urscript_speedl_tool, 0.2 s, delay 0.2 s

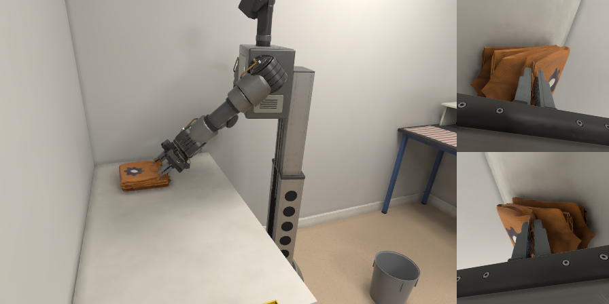R -372 660 1412, -77 58 -27, 55 81 18, 7. L -322 659 1268, -77 58 -26, -55 -81 -19, 8. Base. Camera 730, 1 39 92, 100 -2 0

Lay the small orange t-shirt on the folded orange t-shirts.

speedl(in_tool([-0.001, 0.007, 0.002, 0.00, 0.00, 0.00]), a=5) # right
rq_move(243) # right
speedl(in_tool([-0.001, -0.010, 0.004, -0.01, 0.01, 0.01]), a=5) # left
rq_move(241) # left
set_base([0.000, 0.000, 0.00])
